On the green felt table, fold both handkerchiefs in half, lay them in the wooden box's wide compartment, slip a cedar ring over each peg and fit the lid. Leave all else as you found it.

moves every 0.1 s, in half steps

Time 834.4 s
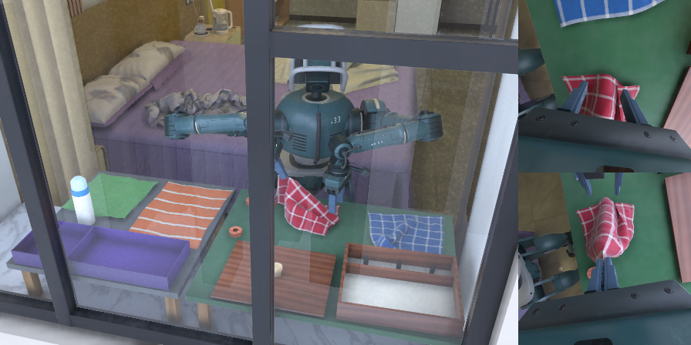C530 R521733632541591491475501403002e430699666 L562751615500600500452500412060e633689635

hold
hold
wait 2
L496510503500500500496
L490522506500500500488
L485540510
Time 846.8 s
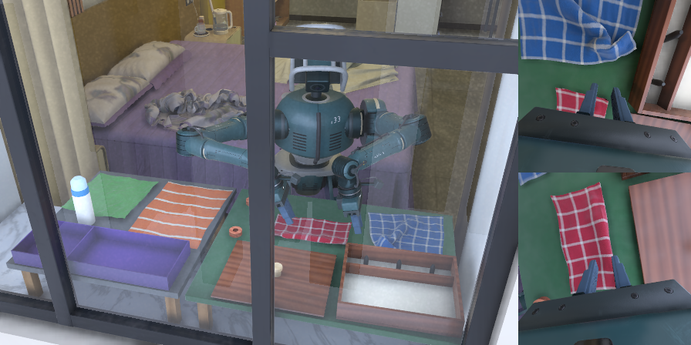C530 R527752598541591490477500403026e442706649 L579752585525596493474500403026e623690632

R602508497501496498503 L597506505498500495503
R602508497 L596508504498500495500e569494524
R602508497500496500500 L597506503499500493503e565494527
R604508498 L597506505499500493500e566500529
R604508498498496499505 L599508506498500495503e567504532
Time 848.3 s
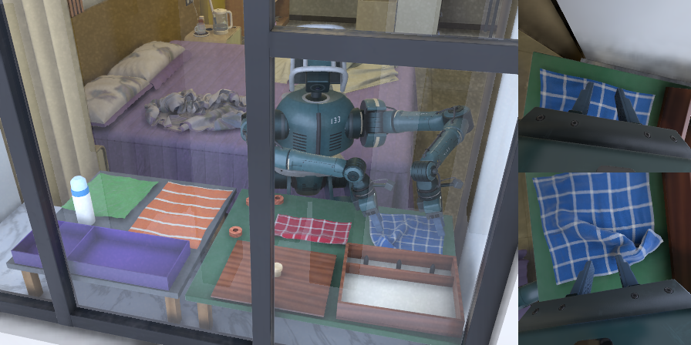C530 R594758596542591493485500401040e501706628 L642757589536593490473500404040e665693654

R500500500 L500500500
hold
R498502499
R498508499 L500508500500502500500
R497518501500498500500 L497518501500504500500
R496530503 L499532502500504500500
R495536502 L500536500500504500500
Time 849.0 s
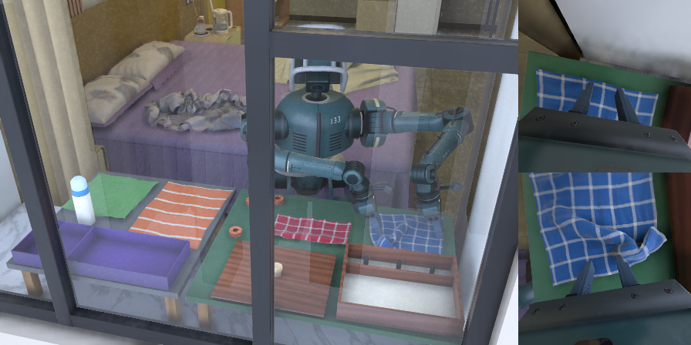C530 R594761596542591494486500401040e501708627 L641761589536593489471500404040e665695654

R497530501 L500530500502504501500
R500522500 L500520500
R500510500 L500510500500500500500
hold
R500504500502500501500
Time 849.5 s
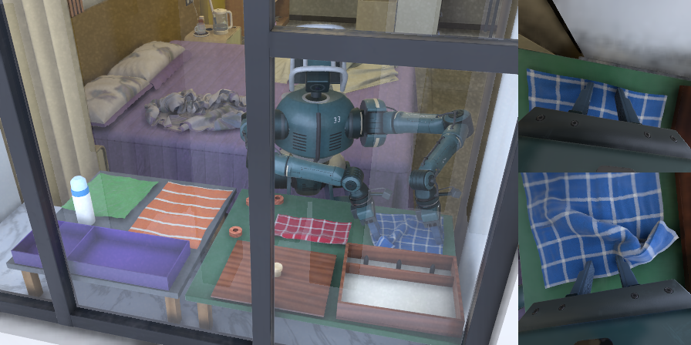C530 R593766596542590493486500401040e500710627 L642765589536593489470500405040e665697653

hold
hold
R500506500500500500500 L500504500
R500506500497500501490 L500506500500500500490
R500506500497500501490 L499506502500500500490
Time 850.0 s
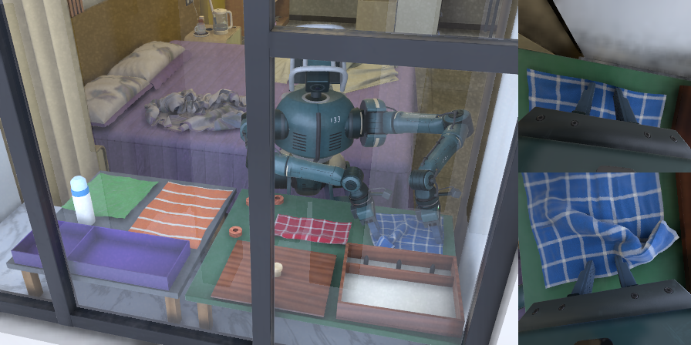C530 R594766597542590493486499401032e500710627 L642765589536593489470500405030e665697653

R500506500499500502490 L499506502500500500490
R499506497500500500490 L501506503502500501490
R501506498500500500490 L501506503502500501490
R500506500499500502490 L501506503500500500490
R499506502499500502491 L501506503500500500493
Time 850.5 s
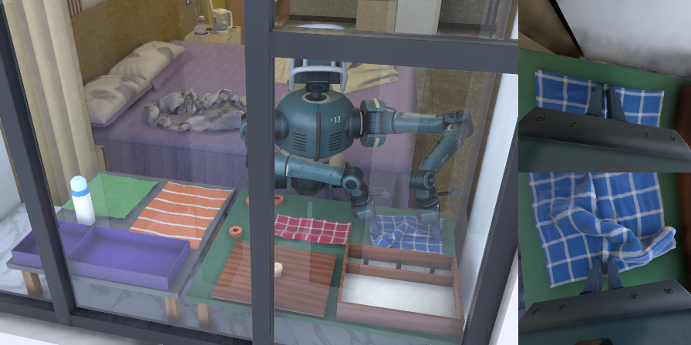C530 R594766597542590493486499401008e500710627 L642765590536592488470500405006e665697654

R499506502500500500494 L501506503502500501495
L502506501
R501506503 L503506504
hold
L503506504
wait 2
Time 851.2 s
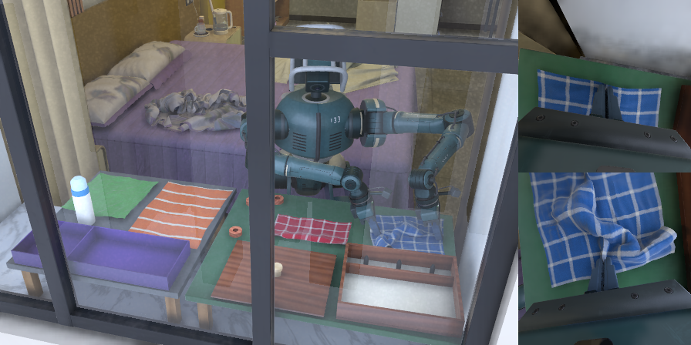C530 R594766597543590493486499401002e500710627 L642765590536593488470500405002e666697654

R502494505 L503494504
R502476508 L503478506
R501446514500502500500 L503450511e505476516
R497422526499504502500 L502426517500498500500e506468522
R494412540501506503500 L503412527500496500500e510468528
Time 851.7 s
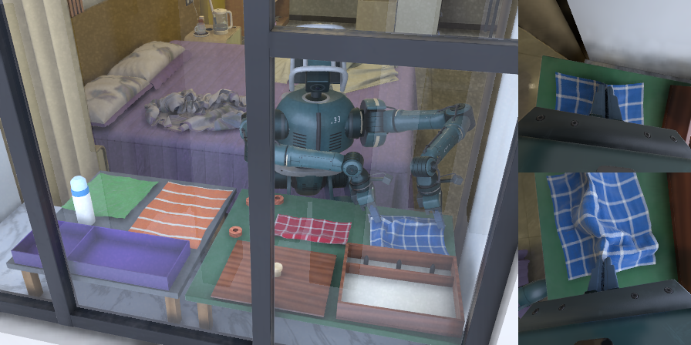C530 R594753602542591492484499401002e499703628 L642753593536593489471500404002e667693657

R493410551502510501500 L505408532500494500500e510470531
R493416555502510501500 L504414534500494500500e509474530
R493426551502508501500 L503424531500494500500
R494448536502506501500 L504446523
R497468521502504501500 L502466513
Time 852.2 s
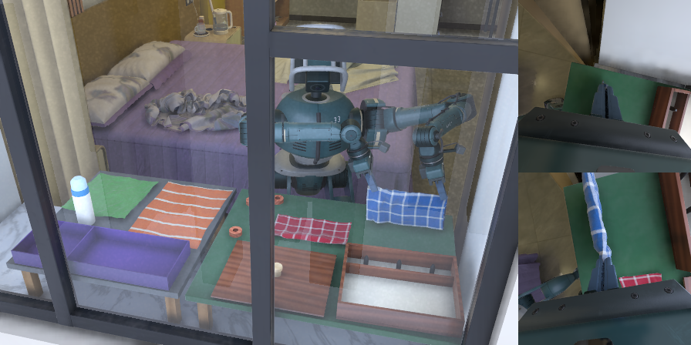C530 R592734614540591490476500403002e495690632 L643734601536593490475500403002e669687664

R500484509 L502486505
R501496503 L501496503500498500500
hold
hold
hold
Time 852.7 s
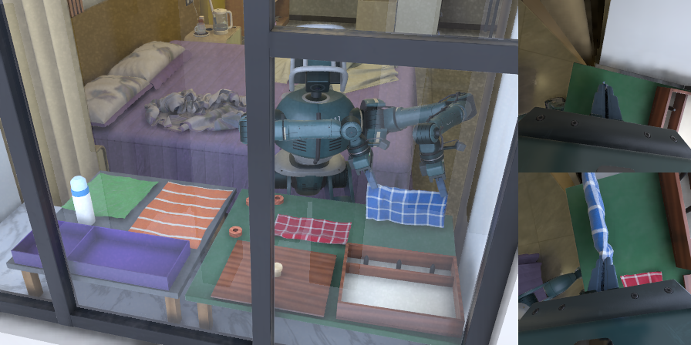C530 R592733615540591490476500403002e495688632 L643732601536593491475500403002e669686665

hold
hold
hold
hold
hold
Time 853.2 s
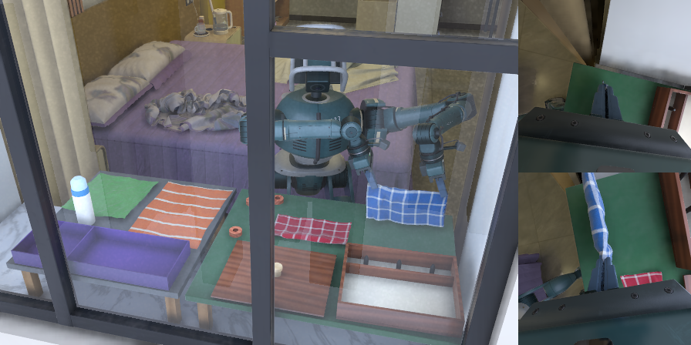C530 R592733614540591490476500403002e495689632 L643733601536593491475500403002e669686665

hold
hold
hold
hold
hold
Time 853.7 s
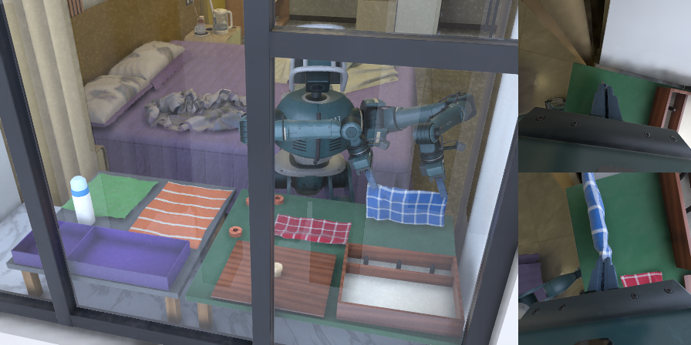C530 R592733614540591490476500403002e495689632 L643733601536593491475500403002e669686665

hold
hold
hold
hold
hold
L499502497
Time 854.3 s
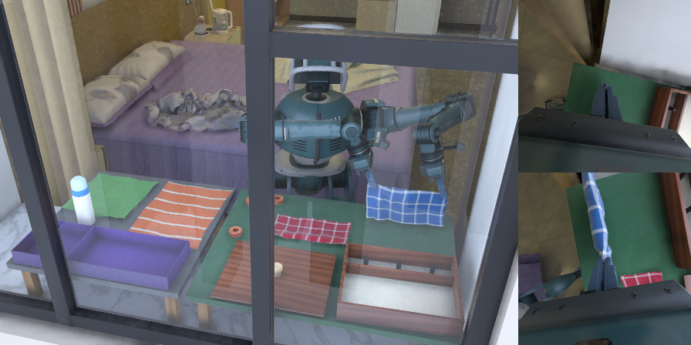C530 R592733614540591490476500403002e495689632 L643733601536593491475500403002e669686665

R498510492 L498510492
R494522481498502499500 L494522481
R491540463 L491540463
R488556448 L485558448
R483566436501500498500 L482568438500502500500e464512449
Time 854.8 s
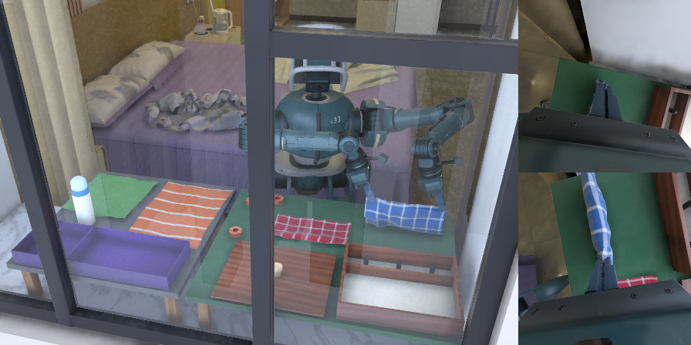C530 R589743606540591490475500403002e494694630 L641743592536593491475500403002e666688659

R483568431 L480568432e459514446
R481562430 L481562430e456518446
R483558431 L481558430
R482552433498502499500 L482552433
R483548439 L481548439
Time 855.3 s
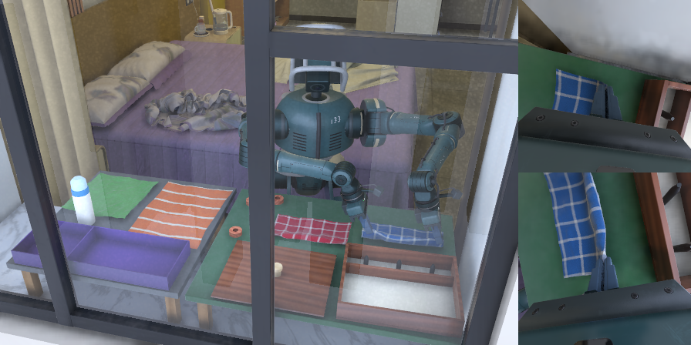C530 R584759587541590489474500403002e494706627 L636759574536593491475501403002e654694644

R488534455 L486536454
R492522473500500500518 L491522470500500500518
R498510487 L496508486
hold
R500498500 L500500500
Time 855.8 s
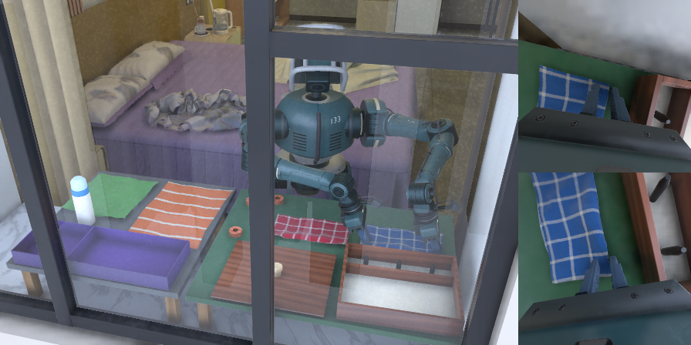C530 R583763582541590489475500403020e496711627 L634763568537593491475501403020e647698639

hold
hold
hold
R500488500 L500488500
R498472499 L498472499
R486452501 L488450500
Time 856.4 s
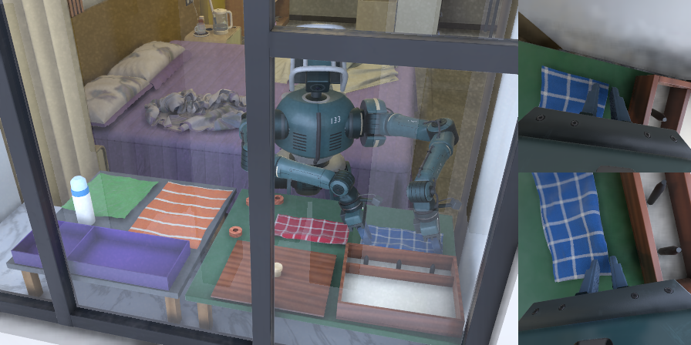C530 R583760582541590489474500403020e496709627 L634761568536593491475501403020e648697639

R469442506 L472442505
R440460513 L442460514e475474495
R414488519503498499503 L416488520502500501503e463480489
R398506524 L401504523503500499500e455490482
R395510525503500499505 L399508527503500499505e452494480
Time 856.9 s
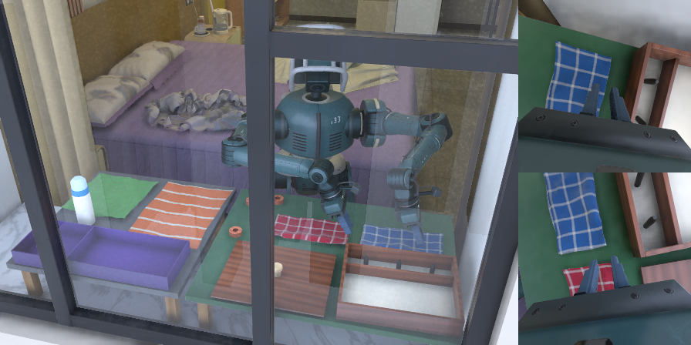C530 R565753585542590490475501403023e477705630 L617753572537593492475501403020e640692637

R398510524 L401510528e449498481
R400512525e412502536 L401510526503500499506e444502481
R398510524504498502500 L400510525e437500482
R398508524 L400508525502500501504
R397512526503500499500 L401510523502500501500
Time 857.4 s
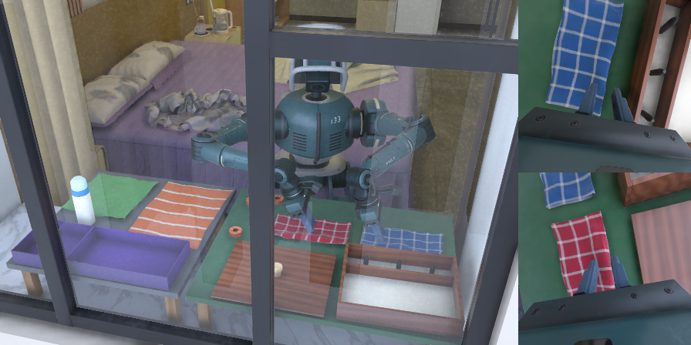C530 R537755592542591492475503403025e453707640 L590755579537593493475503403028e624691632

R400510525503500499504 L402510524
R405510523 L407508524503500499500
R420508520 L420508520e436506497
R442506514502500501500 L444506515e453502499
R464504508 L467502510e470500500
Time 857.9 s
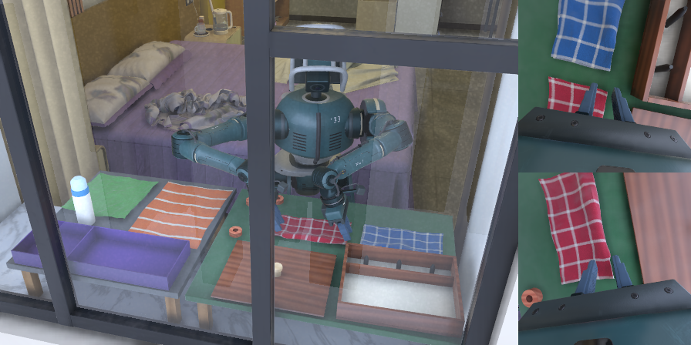C530 R514758598542590493475504403029e437710654 L567757584538592495475505403028e607694630

R485502503502500501500 L485502503
hold
hold
hold
R499508502 L498510499502500501500
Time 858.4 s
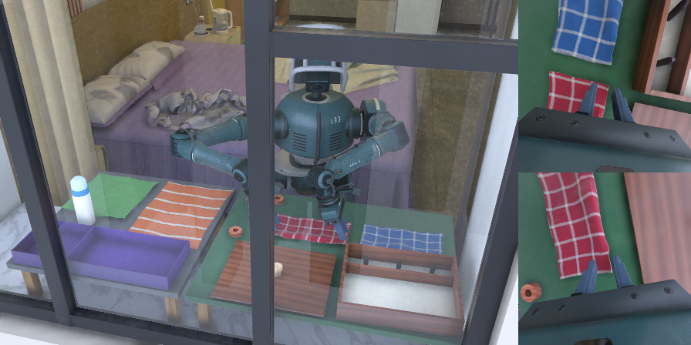C530 R512758598542591494475505403029e436711655 L565757585537593495475505403028e605694630

R498520504 L496520500
R496530503 L494532499
R497534501 L495536497
R500530500 L497530496
R500522500 L498522499
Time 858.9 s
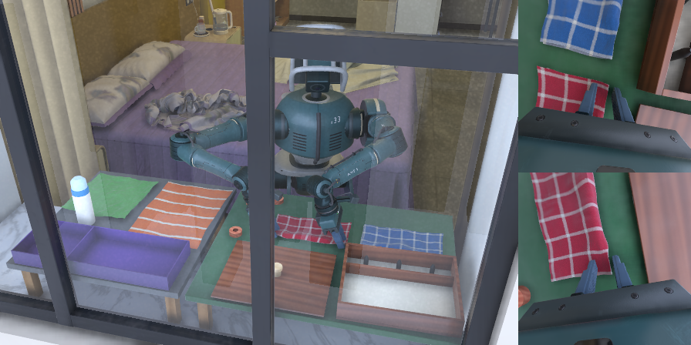C530 R512765599542591494475505403029e435714655 L564765584537593495475505403028e604699629

hold
R500504500 L500508500
R500504500
hold
R499504502502500501483 L499508502502500501484
R502506505 L502506505
R502506508500500500475 L503506511502500501477
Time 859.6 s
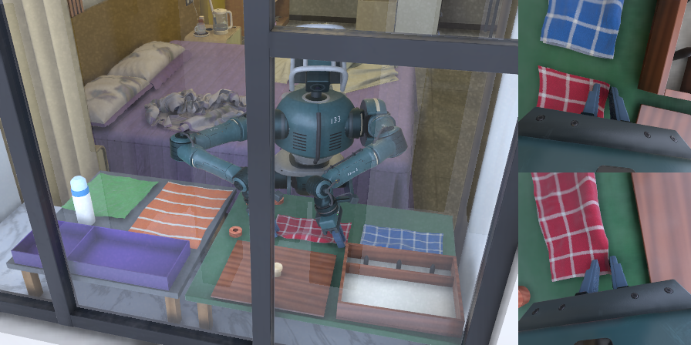C530 R512766600542591494475505403016e435714655 L564765585537593496475505403014e604699629

R501506510500500500500 L504506509500500500500
R502506513 L503506511
R503506515 L504506514
R504506514 L504506514
hold
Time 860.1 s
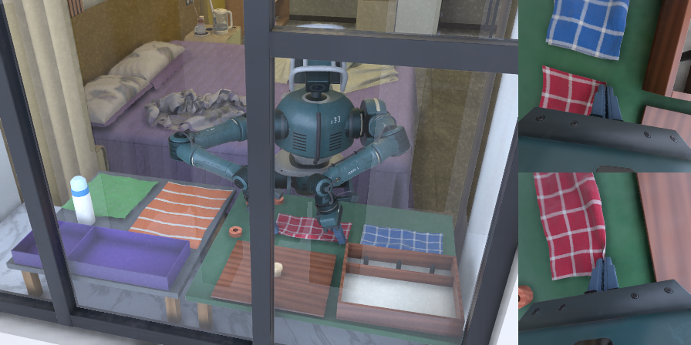C530 R512766602542590493475504403002e434714657 L565765587537593495475504403002e606698629

hold
hold
hold
R503494504e500492500 L501492503
R503476504499500502500e503480499 L501476503500500500500
R505444496495500502500 L505446498495500502500
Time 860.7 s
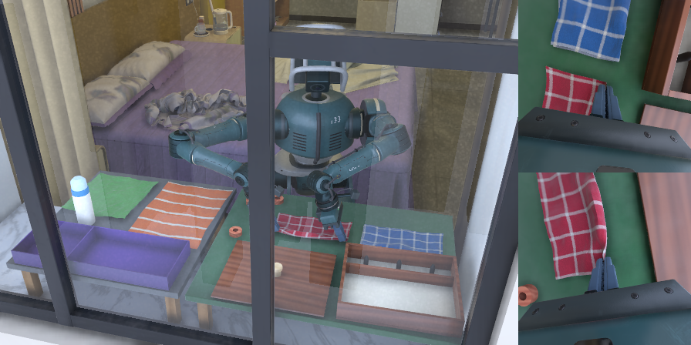C530 R513762602541591493475504403002e434712657 L565762588537593495475504403002e607696629

R510418490489500503500 L512420491490500501500e516452516
R522406480486498504500 L523406478486500504500e522442519
R535404474484498505500 L534406471484500505500
R544408465484500505500 L543410464484500505500
R550410459481502506500 L548412458482500504500
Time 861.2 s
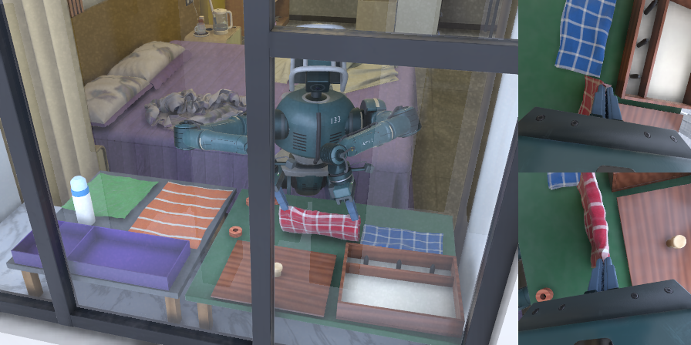C530 R521737595538591481476490404002e440702652 L573737580533592482475490404002e614684634

R557420449477500505500 L557420449477498504500
R565436440474500506500 L564434442474498506500e548474521
R570454431472500505500 L571454432471500507500e551484519
R574470424469500506500 L574468427468500508500e554496514
R575484420468498508500 L576484423468500508500e554508509
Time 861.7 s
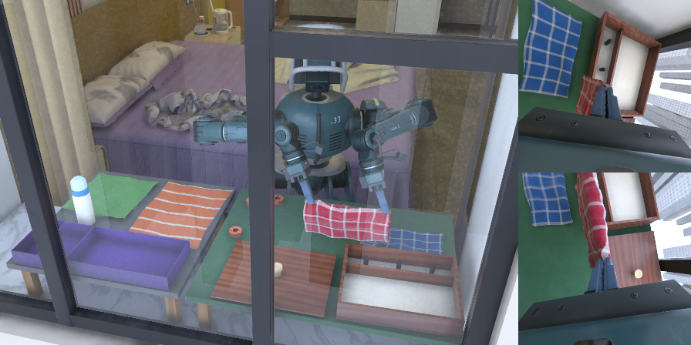C530 R540723577533585459477465409002e458692641 L592723563528587459478465409002e627679639

R576494419468498508500 L577492421468500508500e551514507
R577500417467500507500 L578498420468500508500
R577502417467500507500 L578498420468498508500
R576502416467500507500 L576500419467498507500
R573502412467500507500 L573500417466500509500
